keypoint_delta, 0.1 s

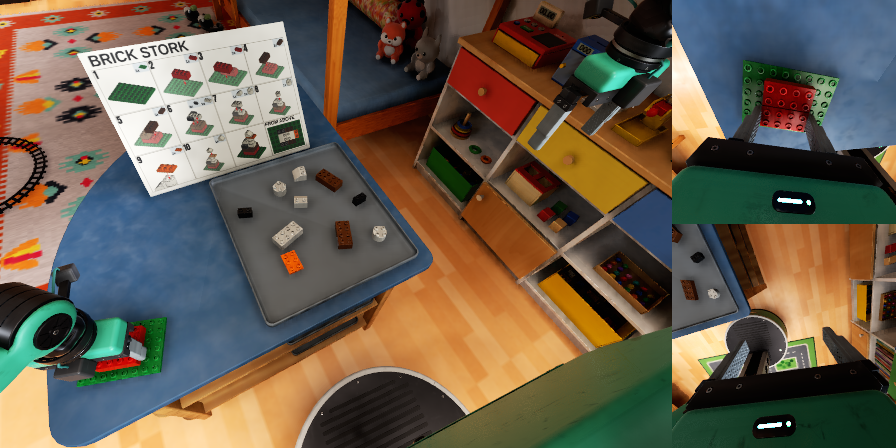R 394 301 399, 0 100 0, 93 0 38, 110. L -325 579 105, -1 100 1, 98 1 18, 63. Base. Camera 607, 6 83 56, 100 -8 0

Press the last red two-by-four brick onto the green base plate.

R499500501500501499500500499 L500513500490500498512501502 B500500500
